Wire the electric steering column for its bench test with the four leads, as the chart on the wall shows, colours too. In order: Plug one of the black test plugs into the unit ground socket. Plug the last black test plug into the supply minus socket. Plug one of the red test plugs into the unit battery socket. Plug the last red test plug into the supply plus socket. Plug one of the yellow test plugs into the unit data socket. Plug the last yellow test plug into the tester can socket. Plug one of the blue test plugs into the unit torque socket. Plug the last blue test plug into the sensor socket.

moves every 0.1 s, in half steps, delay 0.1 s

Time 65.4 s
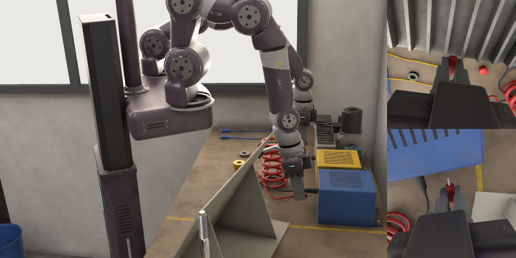C520 R558651517519598496476501403013e529527526 L582651609500600500477500403013e537541617

R508506486 L511504493
R513500493 L514498496
R517498495 L515498497
R518498497 L518498497
R521498496 L525498494
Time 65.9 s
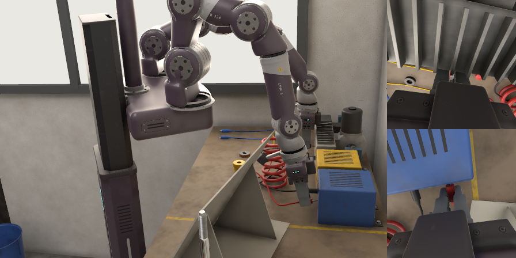C520 R561653514521598495476500403013e529530524 L585652607500600500477500403013e538545615

R528498494 L529500495
R533498493 L525500494
R535498492
hold
hold
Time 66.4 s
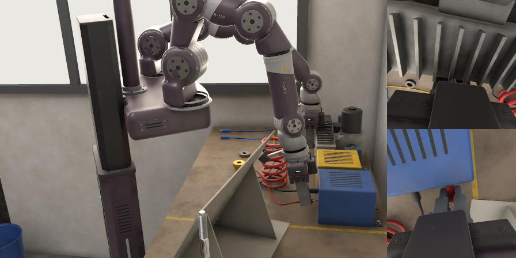C520 R561653514518598495476500403013e533530523 L588652607500600500477500403013e538549615

L515500497
hold
hold
R522498495 L515500497
R511498499
R506498499498500493500
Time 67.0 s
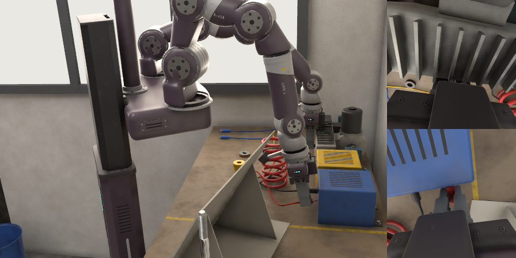C520 R562653514519598495476500403013e532530523 L588652607499600500477500403013e539549615

R502498501498500493500e478502505
R502500501499500492500
R503502500498500493500
R506502499499500494500e496504502 Le500506500
R506502499498500496500e502500497
